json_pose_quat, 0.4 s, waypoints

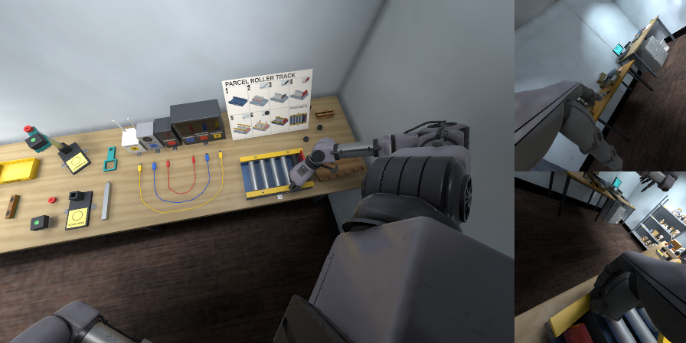R 166 -382 77, -1 0 -100, 33 94 -1, 21, tips 15 29 124, 22 64 125, 5 65 125, -11 40 62, -27 37 56. L 436 495 296, -26 37 -89, 11 -91 -41, 96, tips 15 12 123, 26 -105 124, 5 -106 125, -16 -106 122, -40 -102 103. Base. Head -60 68. Camera 188 -49 924, 19 -32 -93, -87 -50 0
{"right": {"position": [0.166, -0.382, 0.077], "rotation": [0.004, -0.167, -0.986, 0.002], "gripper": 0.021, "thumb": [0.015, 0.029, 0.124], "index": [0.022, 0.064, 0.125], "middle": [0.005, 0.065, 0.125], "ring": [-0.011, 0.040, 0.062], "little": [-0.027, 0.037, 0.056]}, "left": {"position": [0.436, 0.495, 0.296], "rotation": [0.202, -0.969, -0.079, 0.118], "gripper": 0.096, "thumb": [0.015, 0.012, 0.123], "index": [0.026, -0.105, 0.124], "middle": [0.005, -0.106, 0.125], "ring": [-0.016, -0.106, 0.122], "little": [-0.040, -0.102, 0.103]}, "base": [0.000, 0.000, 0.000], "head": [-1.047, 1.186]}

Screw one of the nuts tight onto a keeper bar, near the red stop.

{"right": {"position": [0.167, -0.382, 0.077], "rotation": [0.000, -0.512, -0.859, 0.003], "gripper": 0.006, "thumb": [0.018, 0.057, 0.113], "index": [0.021, 0.050, 0.120], "middle": [0.005, 0.049, 0.119], "ring": [-0.011, 0.041, 0.058], "little": [-0.027, 0.038, 0.053]}, "left": {"position": [0.436, 0.495, 0.297], "rotation": [0.202, -0.969, -0.079, 0.117]}}
